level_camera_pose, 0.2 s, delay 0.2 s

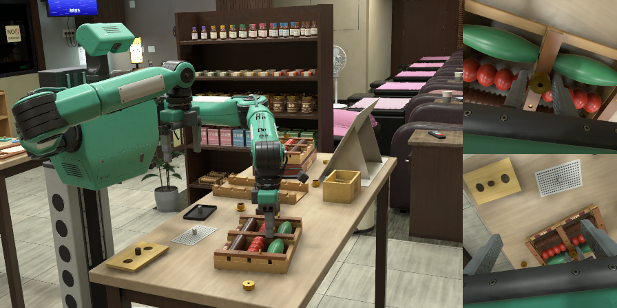R -146 338 1403, 0 100 0, 58 0 81, 110. L 77 548 1346, 1 100 0, -15 1 -99, 34. Base. Camera 608, -1 24 97, 100 5 0
R463584601500600500558500581110 L519637587501600500485501401034 B500500500

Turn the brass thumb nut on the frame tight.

L519637587500600500565500424034
